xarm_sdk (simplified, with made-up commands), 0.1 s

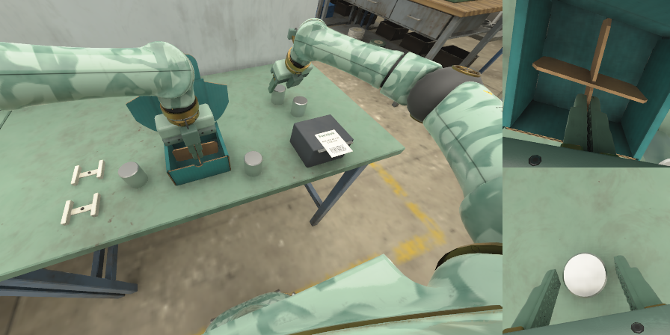R 728 -328 60, 52 3 -85, 7 -100 1, 61. L 526 0 58, 2 1 -100, 6 -100 -1, 2. Base. Head -20 54. Camera 189 -25 422, 55 -20 -81, -34 -94 0
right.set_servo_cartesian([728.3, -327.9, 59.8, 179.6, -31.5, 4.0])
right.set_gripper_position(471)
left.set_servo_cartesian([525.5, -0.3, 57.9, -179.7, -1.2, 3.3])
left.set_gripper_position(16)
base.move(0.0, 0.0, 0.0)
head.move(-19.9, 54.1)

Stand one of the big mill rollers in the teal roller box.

right.set_servo_cartesian([728.2, -327.7, 59.8, 179.6, -31.5, 4.1])
right.set_gripper_position(162)
left.set_servo_cartesian([525.2, 0.0, 46.3, -179.8, -1.3, 3.3])
left.set_gripper_position(0)
base.move(0.1, 0.1, 0.0)
